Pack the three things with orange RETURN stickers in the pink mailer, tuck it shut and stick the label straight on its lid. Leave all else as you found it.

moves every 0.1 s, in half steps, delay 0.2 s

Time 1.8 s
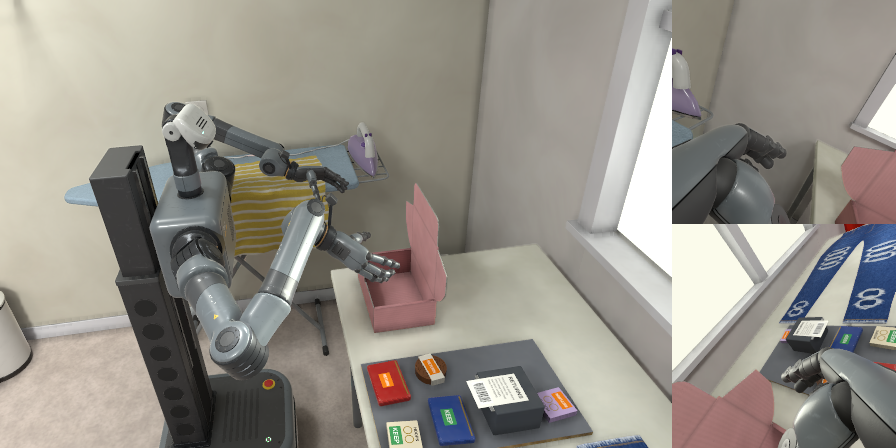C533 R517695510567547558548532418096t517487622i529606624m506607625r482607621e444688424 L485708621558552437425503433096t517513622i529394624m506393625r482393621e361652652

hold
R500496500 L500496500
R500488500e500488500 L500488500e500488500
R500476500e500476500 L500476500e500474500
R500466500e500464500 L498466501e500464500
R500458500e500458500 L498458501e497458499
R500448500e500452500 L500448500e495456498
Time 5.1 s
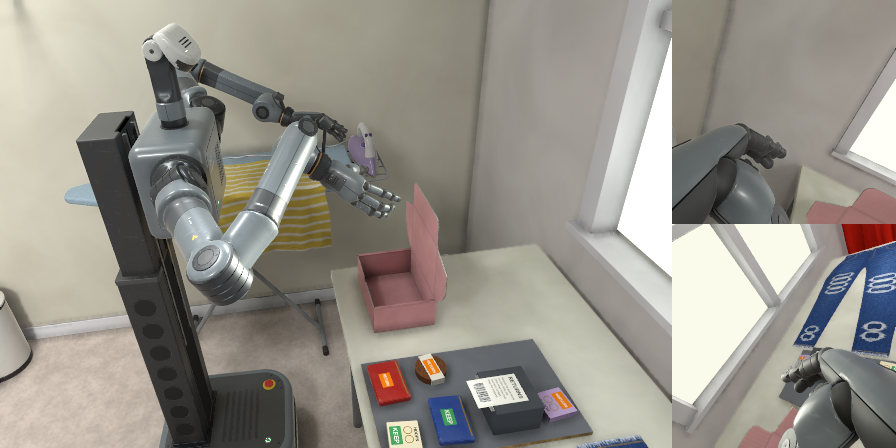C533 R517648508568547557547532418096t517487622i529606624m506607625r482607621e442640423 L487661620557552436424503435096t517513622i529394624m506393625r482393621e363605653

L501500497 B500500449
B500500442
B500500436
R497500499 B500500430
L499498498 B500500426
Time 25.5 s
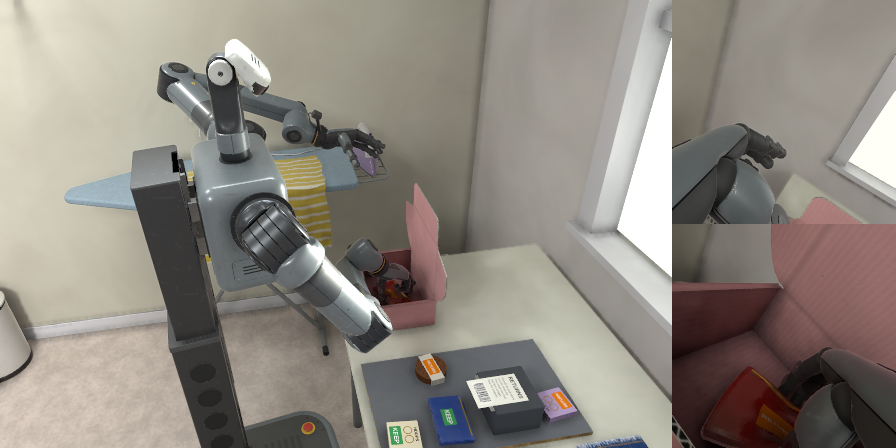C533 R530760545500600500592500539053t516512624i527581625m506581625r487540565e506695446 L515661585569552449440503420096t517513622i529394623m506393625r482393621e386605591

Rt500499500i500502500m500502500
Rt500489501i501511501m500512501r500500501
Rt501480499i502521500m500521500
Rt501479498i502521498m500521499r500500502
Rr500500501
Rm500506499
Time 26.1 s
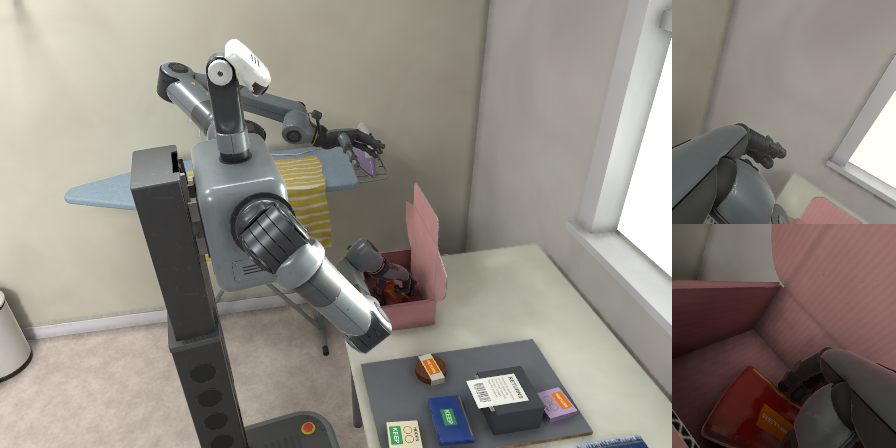C533 R530760545500600500592500539082t517498624i528597626m506596626r487540566e506696446 L515661585569552449440503420096t517513622i529394623m506393625r482393621e386605591

hold
hold
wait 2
R500488500
R500468500
R497440499
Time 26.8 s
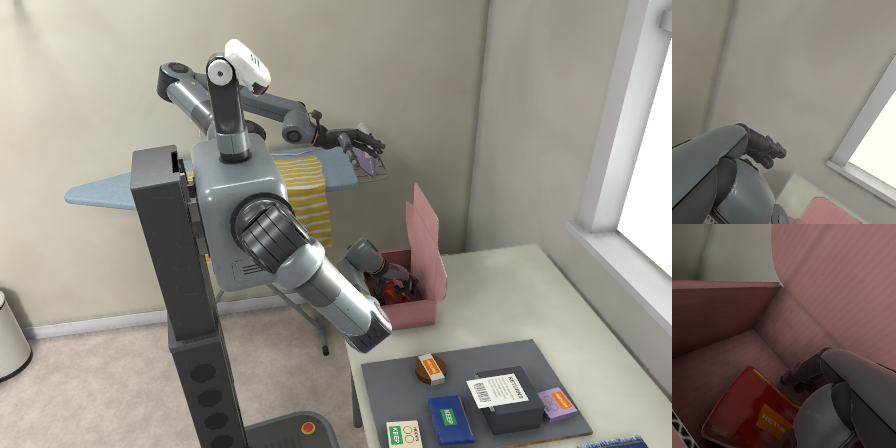C533 R530760545500600500592500539096t517488622i529601625m506606624r487540567e506696446 L515661585569552449440503420096t517513622i529394623m506393625r482393621e386605591

R493416498e518488491
R490404491e521486488
R489402481498498501500e519486482
R487424452496494499500
R486456420494490496500
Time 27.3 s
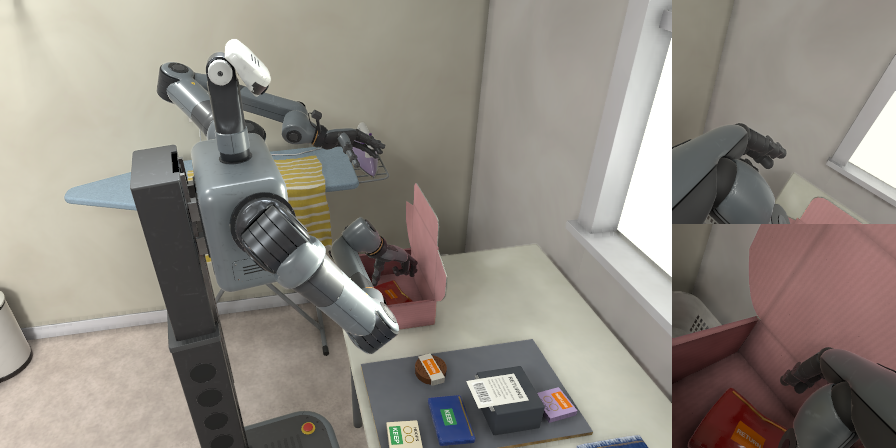C533 R528740544500600500592500540096t517488622i529601625m506606624r487540567e509693444 L515661585569552449440503420096t517513622i529394623m506393625r482393621e386605591

R485482399492488495500
R486492390492488495500e499482398
R486498390492488495500e498472394
R486500390490486495500
R490502391490486495500
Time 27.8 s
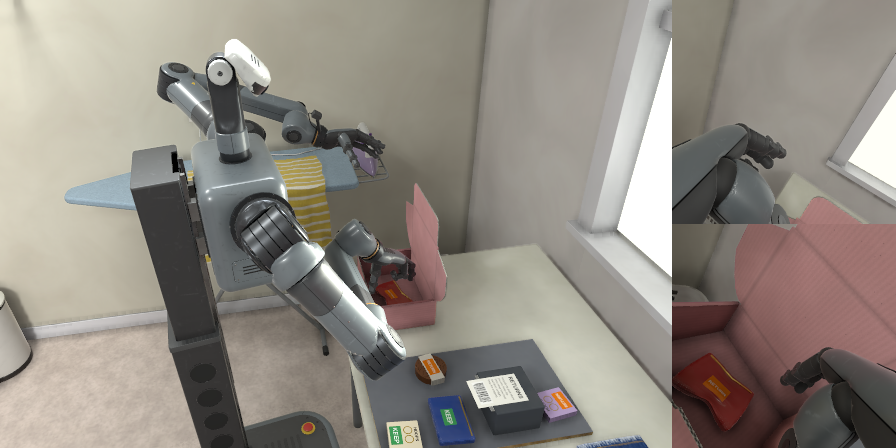C533 R525730521505600495588498548096t517488622i529601625m506606624r487540567e510690424 L515661584569552449440503420096t517513622i529394623m506393625r482393621e386605591

R499502392489486493500
R515508396489484493500e486428403
R535516402488482491500e490416414
R553522412486480492500
R566528425486478492500
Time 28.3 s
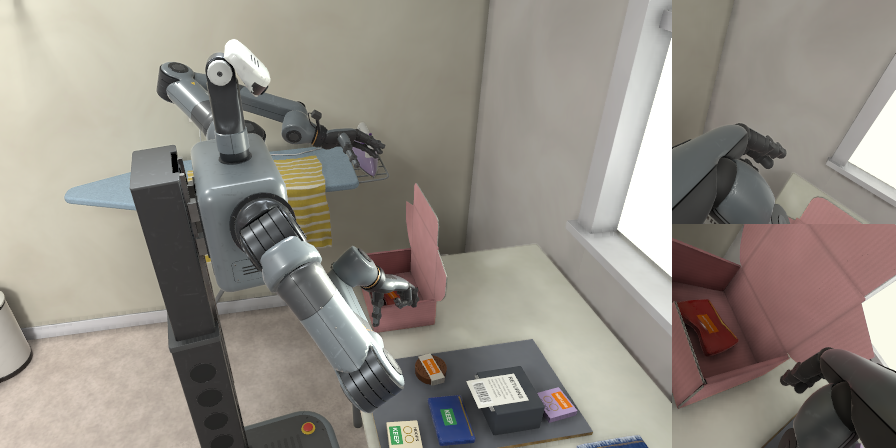C533 R526731492512598487580498560096t517488622i529601625m506606624r487540567e506677396 L515661584569552449440503420096t517513622i529394623m506393625r482393621e386605591

R570536436488480491500
R565544444488484491500
R545546460492488495500
R523544481
R506534494
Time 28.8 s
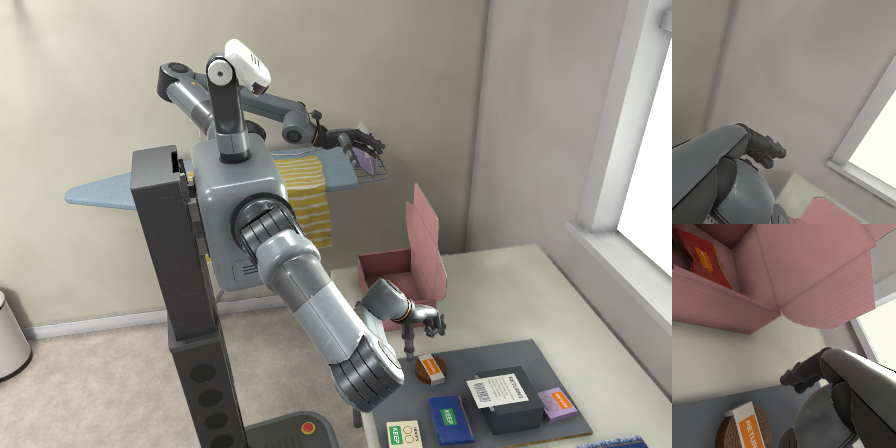C533 R543741473522595479568500574096t517488622i529601625m506606624r487540567e504660383 L515661585569552449440503420096t517513622i529394623m506393625r482393621e386605591

hold
hold
hold
hold
R500504500
R500508500e503500503
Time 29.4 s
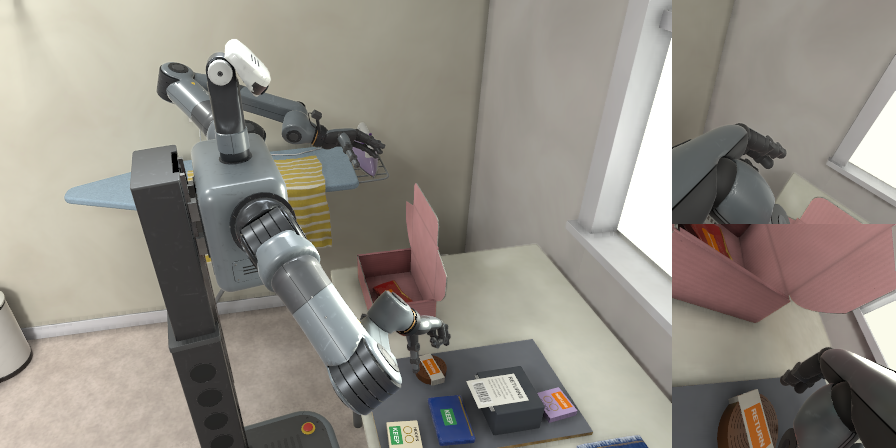C533 R544746472523595479566500575096t517488622i529601625m506606624r487540567e503662383 L515661585569552449440503420096t517513622i529394623m506393625r482393621e386605591

R500510500e503502503
R502510499e501504502
R502512499e499506503
R501512497e499506503
R499510498e499506503
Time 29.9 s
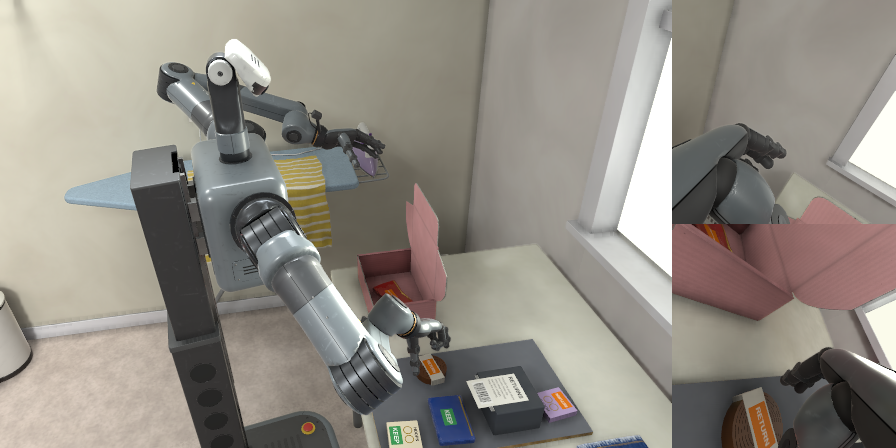C533 R544749472523595479567500575096t517488622i529601625m506606624r487540567e504663384 L515661585569552449440503420096t517513622i529394623m506393625r482393621e386605591

R499510498e499506503
R502512499e499506503
R502512499e499506503
R500510500e499506503
R499512498e499506503
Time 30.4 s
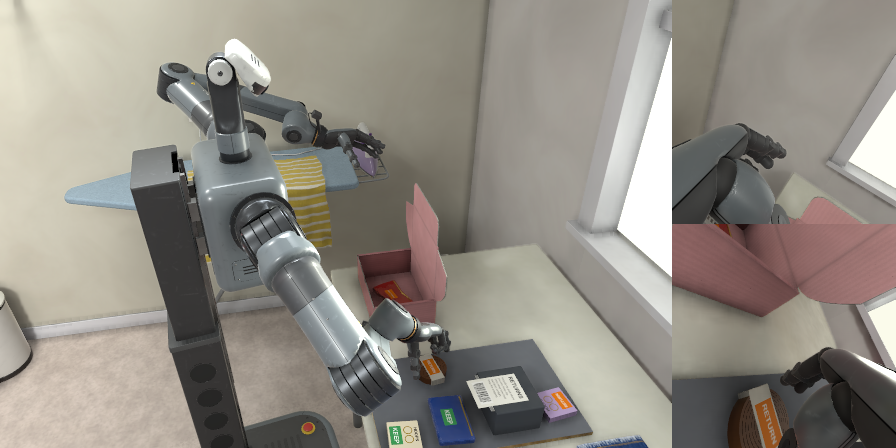C533 R545752471523595479567500575096t517488622i529601625m506606624r487540567e504664384 L515661585569552449440503420096t517513622i529394623m506393625r482393621e386605591

R501512497
R502510499
R502510499
R502512499
R501512497
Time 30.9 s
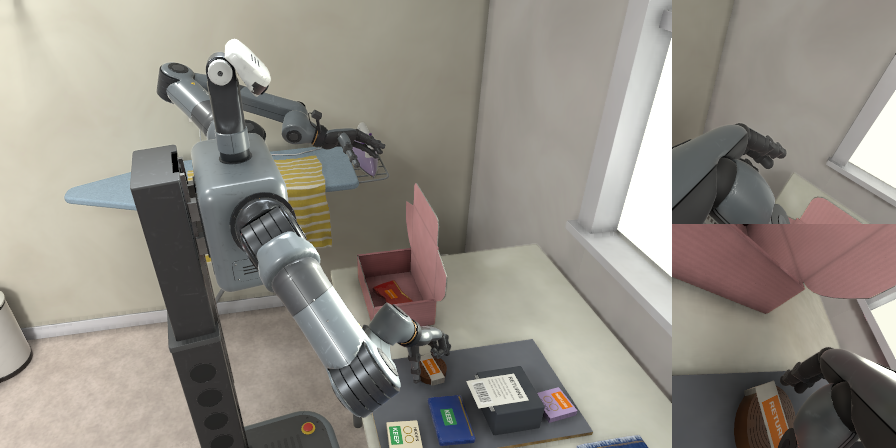C533 R545755471523595479566500575096t517488622i529601625m506606624r487540567e503666385 L515661585569552449440503420096t517513622i529394623m506393625r482393621e386605591

R502508499
R500504500
hold
hold
hold
Rt500504501i500497500m500495500
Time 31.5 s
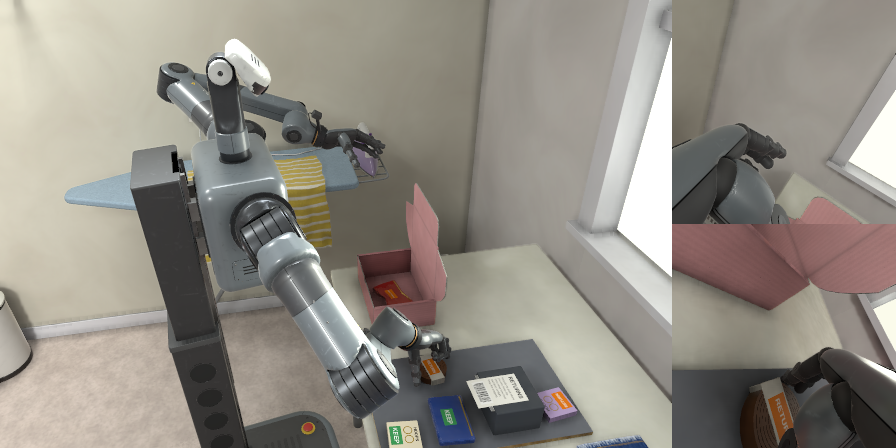C533 R545757471523595479566500575096t517488622i529601625m506606624r487540567e503667386 L515661585569552449440503420096t517513622i529394623m506393625r482393621e386605591

Rt500509502i499492500m500489500
Rt500510501i499491499m500488500
Ri501505498m500495500
Rt500504500i501509499m500495500
Rt500505500m500496500
Rt500503500i499493500m500498500
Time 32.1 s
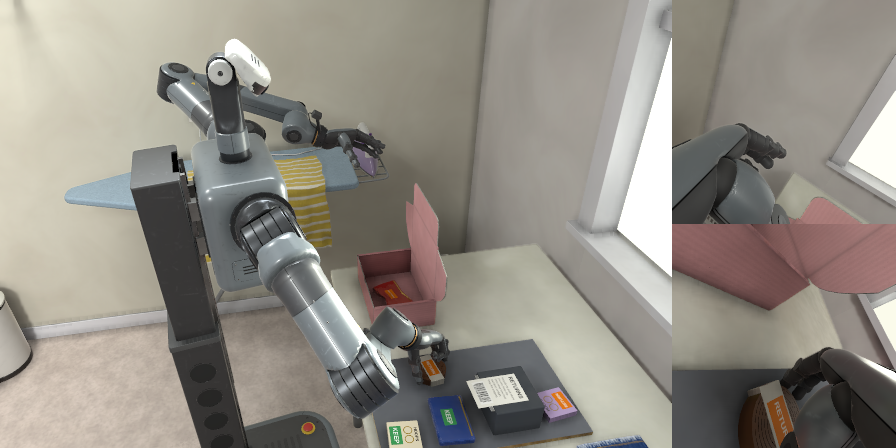C533 R545757471523595479566500575081t517498624i528597625m506595624r487540567e503667386 L515661585569552449440503420096t517513622i529394623m506393625r482393621e386605591

Rt500508501i499488501m500497500r500500498
Rt500512501i499488500m500495500r500500497
Rm500494500
Rt500513501i500494500m500492500r500500497
Ri500493501m500491500r500500497
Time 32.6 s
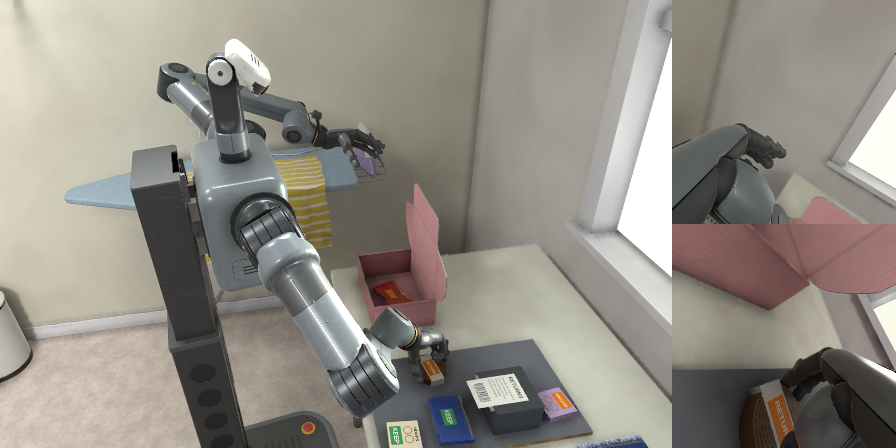C533 R545757471523595479566500575075t517502624i528593625m506593624r487540565e503667386 L515661585569552449440503420096t517513622i529394623m506393625r482393621e386605591

hold
Rt501513500r500500497
Ri500494500
hold
R500492500m500493499r500501497
R497472503
R496450506
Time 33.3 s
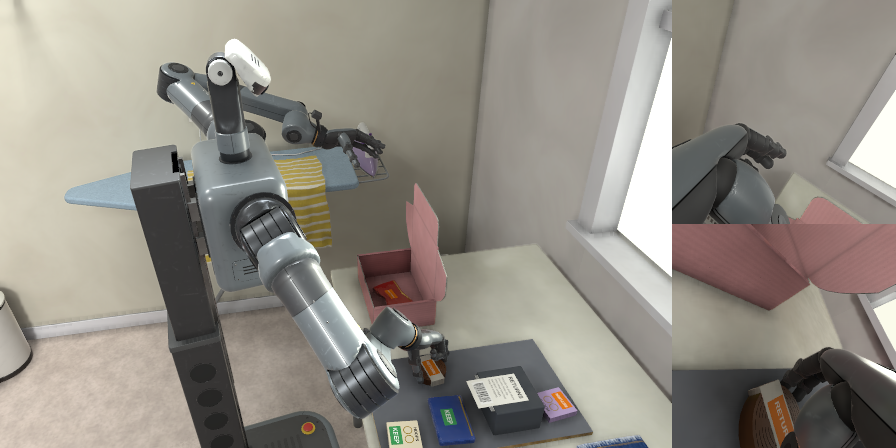C533 R545757471523595479566500575074t517501624i528592625m506592625r487540560e503667386 L515661585569552449440503420096t517513622i529394623m506393625r482393621e386605591

R492430507
R488422519r500501499
R480424544500498500500e522484509
R474436569500496500500e534510528
R470450588500494500500e537536550
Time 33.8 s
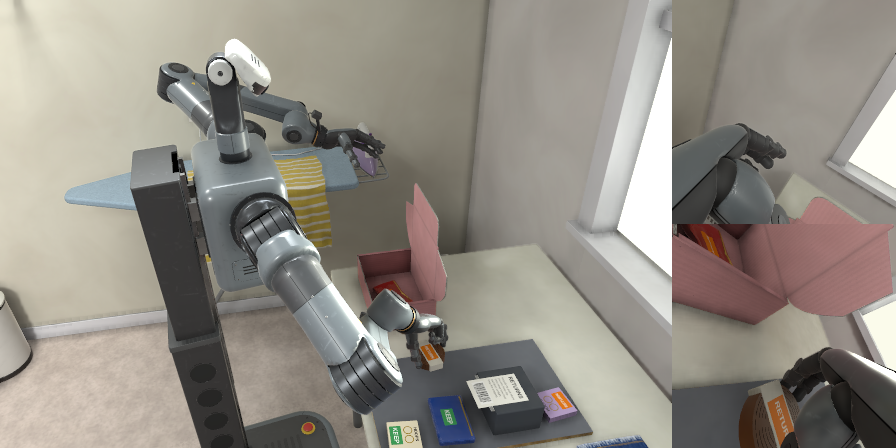C533 R543743473523595479567500575074t517501624i528592625m506592624r487542557e504661383 L515661585569552449440503420096t517513622i529394623m506393625r482393621e386605591

R468464599e540554568
R472474604500496500500
R477484606500496500500
R482492609500496500500
R482498609500496500500e529542609
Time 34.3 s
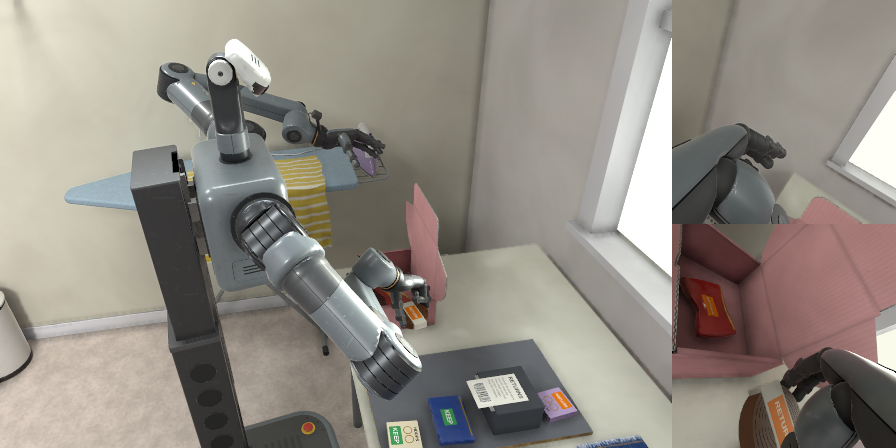C533 R536731496524595480564500577074t517501624i528592625m506592624r486542556e514671398 L515661585569552450440503420096t517513622i529394623m506393625r482393621e386605591

R482498609e525532608
R482498609500498500500e516526609
R482498609500496500500e507520608
R486510603e500514598
R489534587e490514583
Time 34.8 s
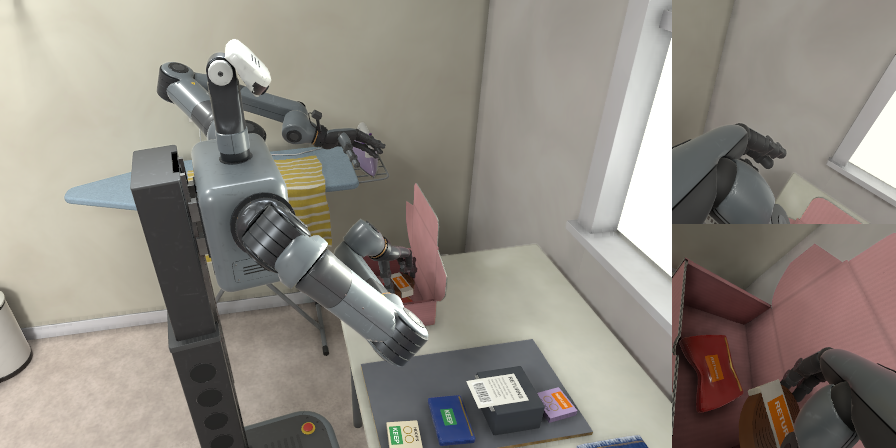C533 R531730526524595480562501579074t517501624i528592625m506592624r486542556e520682427 L515661585569552450440503420096t517513622i529394623m506393625r482393621e386605591

R495558562503498501500e485514557
R500576530e482516528
R505576507
R503564497
R503548497502500499500
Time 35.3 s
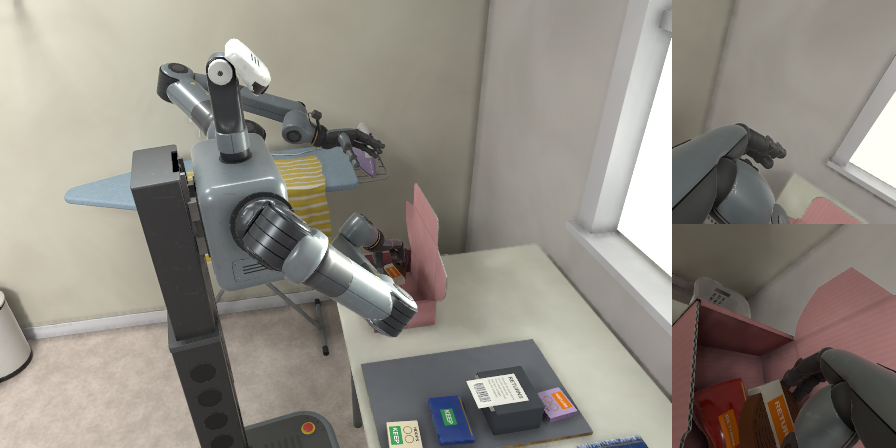C533 R529741546524595481560501580074t517501624i528592625m506592624r486542556e518686447 L515661585569552449440503420096t517513622i529394623m506393625r482393621e386605591

R499536498
R499524498
R499512498
hold
hold
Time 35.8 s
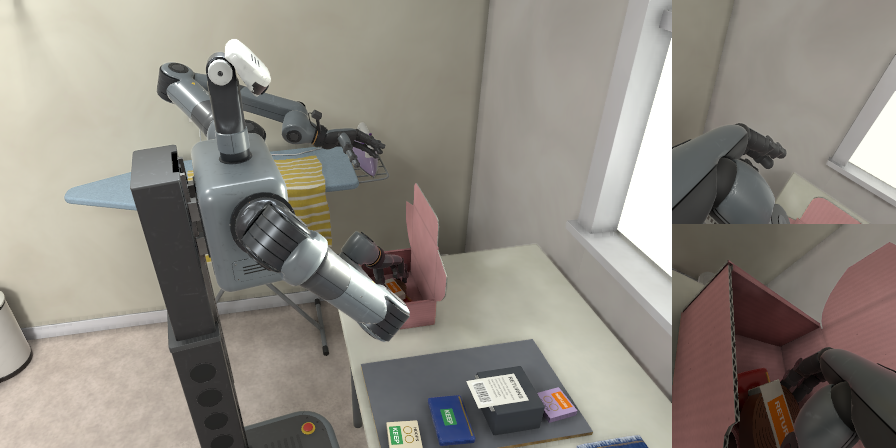C533 R529753546525595481560500580074t517501624i528592625m506592624r486542556e514689447 L515661585569552449440503420096t517513622i529394623m506393625r482393621e386605591

R500498500
Rt501507500i500497500m500496500
Rt500501500i500499500m500499500
Rt500499500i500501500m500501500
Rt500499500i500502500m500502500
Rt500499500i500503500m500503500
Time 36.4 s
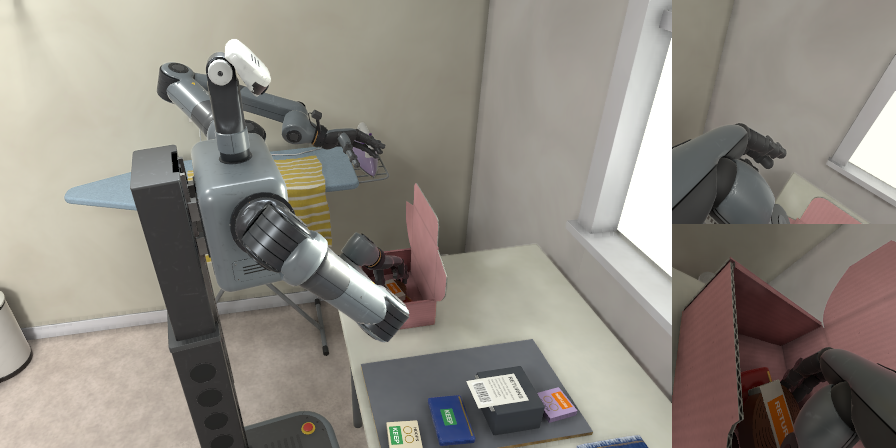C533 R529754546525595482560500580075t517500623i528592625m506592624r486542556e514689447 L515661585569552449440503420096t517513622i529394623m506393625r482393621e386605591

Rt500498500i500503500m500503500
Rt500493500i501507500m500508500r500499503
Rt500494500r500498506
Rm500505500r500497507
Rr500499506
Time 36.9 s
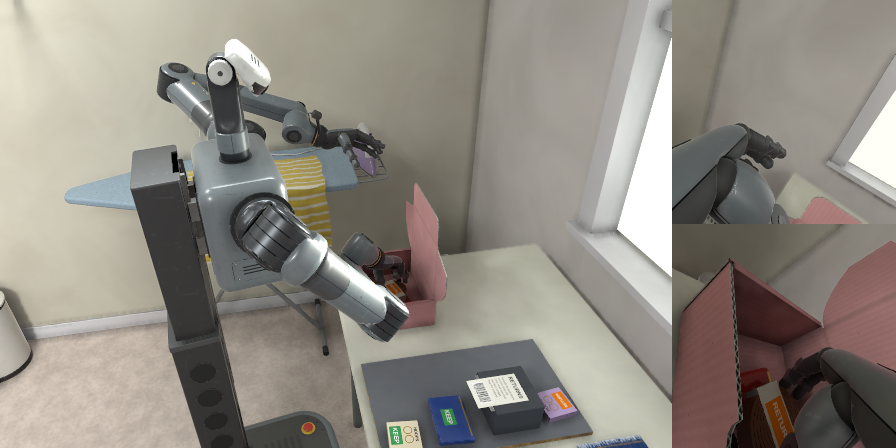C533 R529754546525595482560500580084t517497623i528597625m506596624r487542557e514689447 L515661585569552449440503420096t517513622i529394623m506393625r482393621e386605591

Rr500500505
hold
R500490500
R500470500
R500446500e518484496
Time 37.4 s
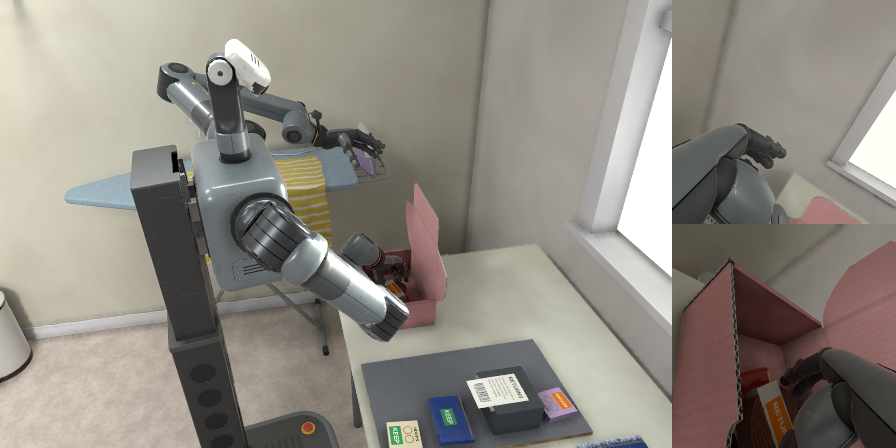C533 R529754546525595482560500580092t517492623i529601625m506601624r487540566e514689447 L515661585569552449440503420096t517513622i529394623m506393625r482393621e386605591

R497422497e523478494
R497414480501498502500
R503426450503498508500
R508450418507496512500
R512476398509494514500e504476377
